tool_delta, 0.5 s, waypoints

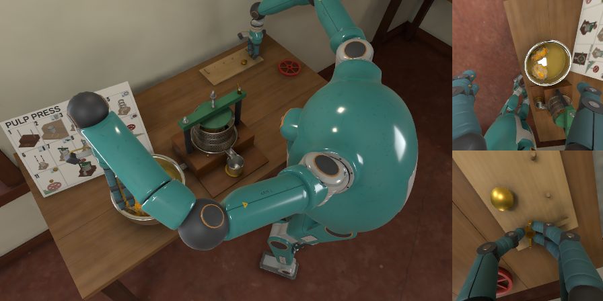R 151 1074 1286, -1 100 0, -23 -1 97, 11, tips 0 -13 146, 12 14 146, -12 17 147. L -248 712 408, 0 100 0, -38 0 93, 126, tips 0 88 137, 12 -87 139, -12 -87 139. Base. Camera 1104, 2 83 56, 100 -2 0

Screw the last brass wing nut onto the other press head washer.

R500500500500500500489t500514494i500491497m500490496 Lt500499501i500501500m500501500 B500500500
